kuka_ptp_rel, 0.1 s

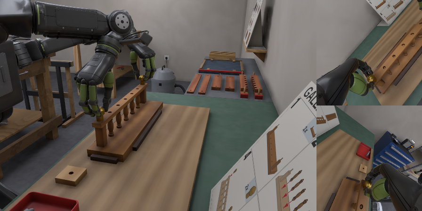R joints 123 5 -127 58 -65 115 -33, 530 -161 1002, 0 0 -100, -36 -93 0, 20, tips 15 29 124, 24 63 125, 7 65 126, -10 43 56, -22 42 51. L joints 108 45 -89 91 87 -69 25, 566 179 1001, 1 0 -100, -91 40 0, 19, tips 14 -31 123, 24 -66 125, 6 -64 124, -10 -40 64, -21 -39 58. Torso joints 298. Base. Camera 763 -738 1243, -14 92 -36, 99 15 0

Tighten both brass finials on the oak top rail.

R: GRIP(4.6)
R: SET_thumb({thumb_x 0.0, thumb_y 2.1, thumb_z -1.1})
R: SET_index({index_x 0.0, index_y -0.8, index_z -1.0})
R: SET_middle({middle_x 0.1, middle_y -0.8, middle_z -1.0})
L: PTP_REL {A1 -1.60, A2 -0.20, A3 1.94, A4 -2.67, A5 4.45, A6 -0.01, A7 -10.25}
L: GRIP(2.7)
L: SET_index({index_x -0.3, index_y 1.2, index_z -1.1})
L: SET_ring({ring_x 0.0, ring_y -0.5, ring_z -1.0})
L: SET_little({little_x 0.7, little_y -1.1, little_z -1.4})
